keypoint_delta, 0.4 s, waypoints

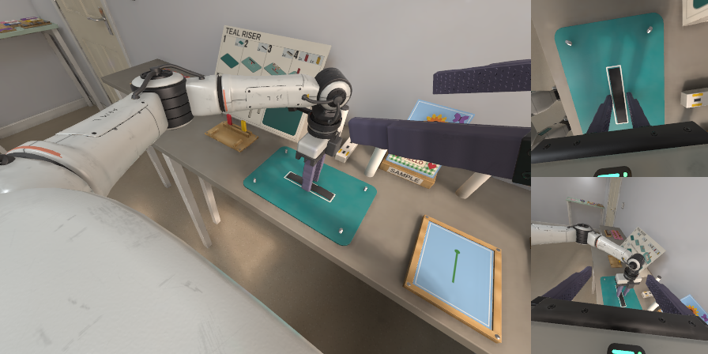R 151 115 212, -46 42 78, 83 -10 55, 128. L 124 443 400, 0 100 0, 60 0 80, 34. Base. Camera 461, 0 73 68, 100 0 0

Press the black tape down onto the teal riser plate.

R499499500 L500498500487500482513500517 B500500500
